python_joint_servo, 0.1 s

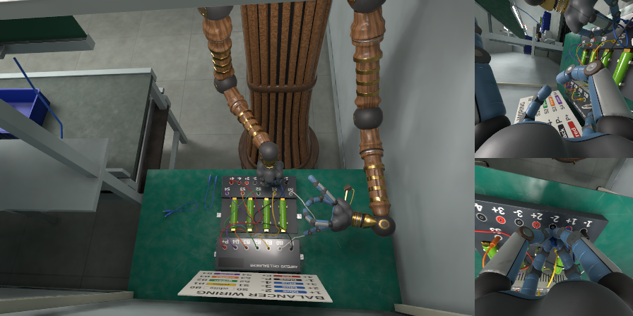R joints -47 -9 18 105 1 -90 -26, 469 -57 81, 11 3 -99, 57 82 9, 6, tips 0 -16 179, 12 -3 182, -1 10 180, -13 1 179. L joints 23 29 -25 60 89 -106 -40, 654 75 303, -27 -94 -20, -78 33 -53, 21, tips 0 20 163, 146 0 157, 0 -20 163, -143 0 160. Torso joints 623. Base. Camera 934 -63 1466, -39 -11 -92, -4 99 -10
right.servo_j([-0.815, -0.148, 0.310, 1.838, 0.018, -1.577, -0.448])
right.gripper.move(0.006)
right.move_thumb(0.000, -0.016, 0.179)
right.move_index(0.012, -0.003, 0.182)
right.move_middle(-0.001, 0.010, 0.180)
right.move_ring(-0.013, 0.001, 0.179)
left.servo_j([0.396, 0.501, -0.428, 1.049, 1.546, -1.854, -0.699])
left.gripper.move(0.021)
left.move_thumb(0.000, 0.020, 0.163)
left.move_index(0.146, 0.000, 0.157)
left.move_middle(0.000, -0.020, 0.163)
left.move_ring(-0.143, 0.000, 0.160)
torso.move(0.623)
base.move(0.000, 0.000, 0.000)

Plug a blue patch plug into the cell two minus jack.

right.servo_j([-0.816, -0.143, 0.308, 1.826, 0.014, -1.578, -0.446])
right.gripper.move(0.000)
right.move_thumb(0.000, -0.003, 0.172)
right.move_index(-0.013, 0.000, 0.167)
right.move_middle(0.000, -0.011, 0.167)
right.move_ring(0.006, 0.000, 0.168)
left.servo_j([0.396, 0.500, -0.428, 1.050, 1.546, -1.854, -0.699])
left.move_middle(0.000, -0.021, 0.163)
left.move_ring(-0.147, 0.000, 0.157)
